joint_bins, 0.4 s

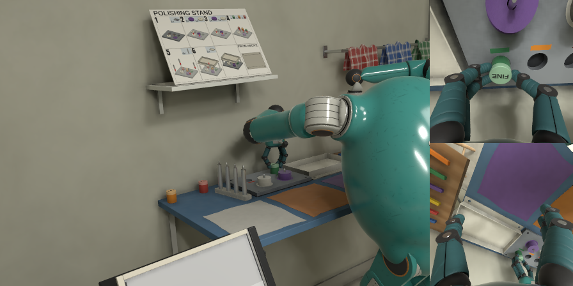R joints 111 70 -80 110 102 -86 -73, 464 -180 181, -1 0 -100, -73 68 1, 126, tips 0 -75 146, 12 74 147, -12 74 147. L joints 88 36 -55 68 -115 90 142, 628 118 57, 14 1 -99, -10 100 -1, 30, tips 0 24 145, 12 -24 147, -12 -23 146. Torso joints 430. Base. Camera -974 928 558, 93 -31 -21, -33 -94 -7

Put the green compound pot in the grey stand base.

128 128 128 128 128 128 128 255 128 128 128 128 128 128 128 128 128 126 127 127 126 127 125 127 30 128 128 128 128 128 128 128 128 128 128 128 128 128
